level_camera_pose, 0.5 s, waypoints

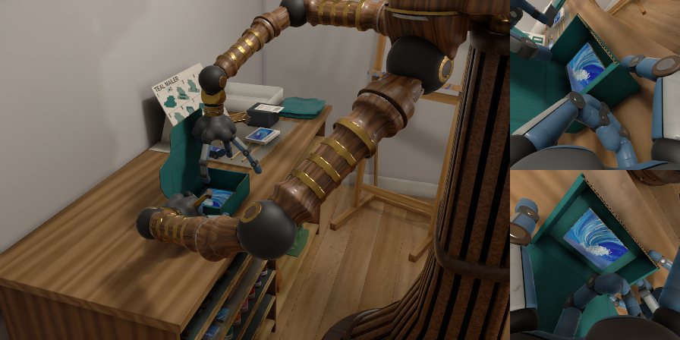R -125 672 1416, 0 100 0, -32 0 -95, 168, tips 0 -116 177, 139 0 161, 0 72 179, 26 0 113. L -157 758 1288, 34 40 85, 93 -2 -36, 154, tips 0 67 181, -28 0 107, 0 -107 176, 16 0 138. Base. Camera 803, 0 43 90, 100 0 0
R469668604500600500468500405168t500500500i500500500m500500500r500500500 L461690572534540585593498464154t500500500i500500500m500500500r500500500 B500500500

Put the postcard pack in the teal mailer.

R486666650500600500468500405169t500499500m500500501r500500501 L461689572534540585593499464140t500488498i502500507m500517504r507500487
